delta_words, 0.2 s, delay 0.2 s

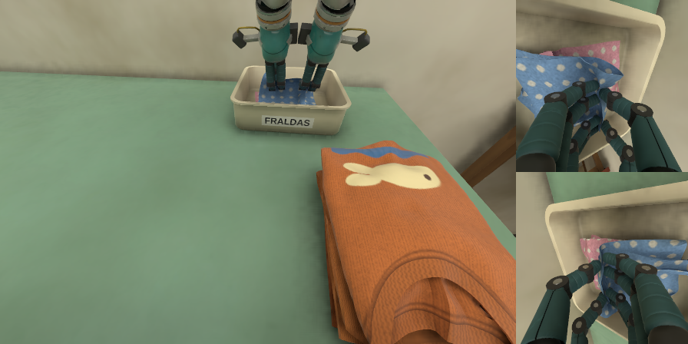R 122 173 486, -2 86 51, -11 50 -86, 0, tips 0 -9 145, 12 9 146, -12 8 147. L 50 173 493, 14 87 48, 9 -49 86, 0, tips 0 4 145, 12 -12 147, -12 -9 147. Base. Head 7 46. Camera 242, 0 72 70, 100 0 0

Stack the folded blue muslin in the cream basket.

R right 2 down 11 away 23 tipaway 6t500516492i500488495m500485493 L right 3 down 11 away 23 tipaway 6 tipright 1t500483491i500514495m500516493 B500500500
